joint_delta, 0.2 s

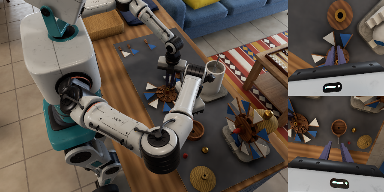R joints 122 61 -123 114 -78 81 47, 409 -301 980, 0 0 -100, 0 -100 0, 38. L joints 97 -1 -118 69 108 -66 117, 492 -27 857, 0 0 -100, 79 -62 0, 11. Torso joints 380. Base. Camera 78 -693 1770, 23 56 -79, 92 -38 -1

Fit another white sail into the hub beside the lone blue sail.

L507503505505502494501515
